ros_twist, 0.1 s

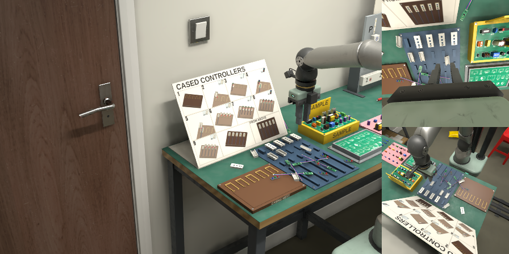R 486 -34 115, 0 -1 -100, 1 -100 1, 24. Camera -548 1130 857, 74 -50 -45, -56 -83 -2

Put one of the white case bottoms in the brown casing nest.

twist: {linear: {x: 0.003, y: 0.220, z: -0.142}, angular: {x: 0.00, y: 0.00, z: 0.00}}
gripper: {position: 0.024}
